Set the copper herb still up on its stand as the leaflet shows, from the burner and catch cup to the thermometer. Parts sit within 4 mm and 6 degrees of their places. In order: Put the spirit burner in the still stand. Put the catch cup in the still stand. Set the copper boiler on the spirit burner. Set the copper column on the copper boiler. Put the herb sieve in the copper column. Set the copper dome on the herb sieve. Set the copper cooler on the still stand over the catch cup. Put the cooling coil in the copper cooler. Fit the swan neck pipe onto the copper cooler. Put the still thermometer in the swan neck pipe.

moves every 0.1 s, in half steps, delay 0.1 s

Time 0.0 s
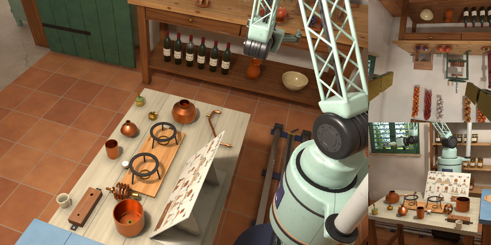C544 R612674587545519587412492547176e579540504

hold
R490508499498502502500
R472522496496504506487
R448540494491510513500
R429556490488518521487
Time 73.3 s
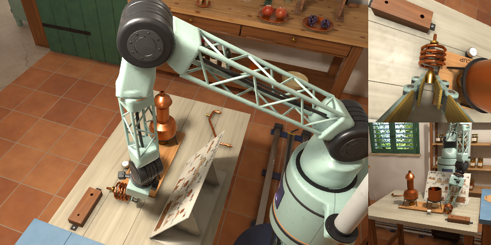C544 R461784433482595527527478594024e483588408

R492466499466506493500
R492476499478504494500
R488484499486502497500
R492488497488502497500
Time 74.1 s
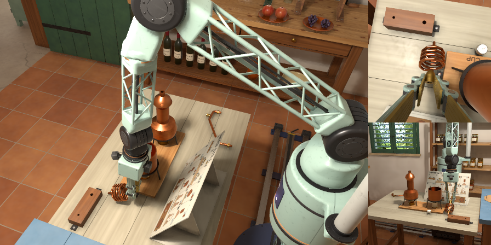C544 R458777432490599501531503595023e490577428

R484476499485500491500
R476466500481498484500
R482462498480494478500
R474450500484490475500
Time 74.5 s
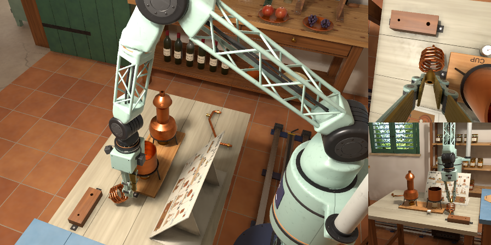C544 R455771431499599490530510595023e492575433

R474446498491484469500
R476446502501482466500
R480452504509480467500
R486462503512484475500
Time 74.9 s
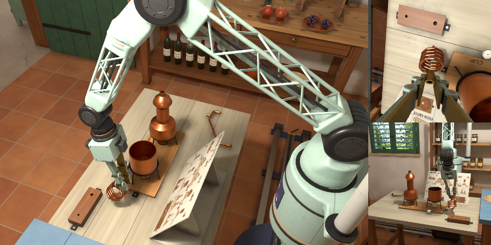C544 R450760431523596486522509597023e491577435

R490476501513488483500
R494490499509494493500
hold
R500498500
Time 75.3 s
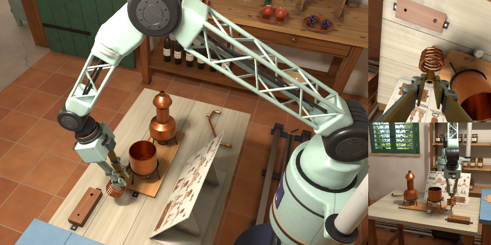C544 R448756432535594495515500599023e488581429

R500498500
R500494500
R500476500498506498500
R502450500498514498500
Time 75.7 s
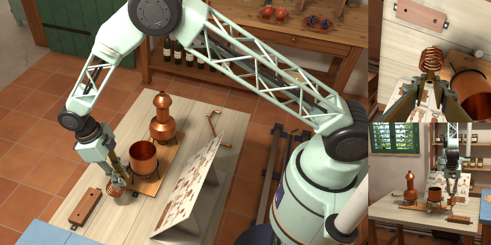C544 R448755432534594495515500599023e488580429

R504418504496524496500
R507398511493534493500
R510392523489538491500
R519396538487542489500
